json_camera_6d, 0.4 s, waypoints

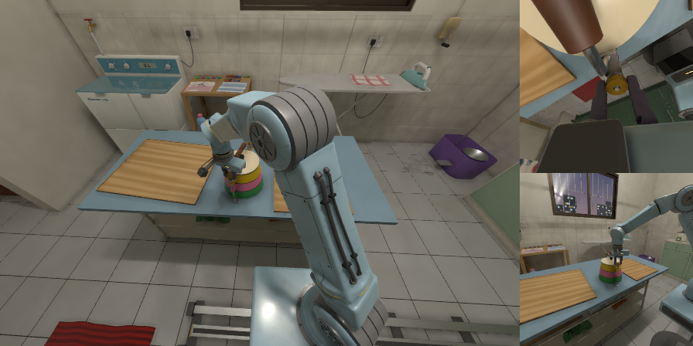R -126 3 661, 0 67 74, 90 33 -29, 27. Base. Camera 674, 0 -67 -74
{"arm": {"position": [-0.126, 0.003, 0.661], "rotation": [0.438, -0.663, 0.608, 0.899, 0.326, -0.292], "gripper": 0.027}, "base": [0.000, 0.000, 0.000]}

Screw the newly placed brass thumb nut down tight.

{"arm": {"position": [-0.117, -0.003, 0.666], "rotation": [0.971, -0.178, 0.157, 0.237, 0.717, -0.655], "gripper": 0.017}, "base": [0.000, 0.000, 0.000]}
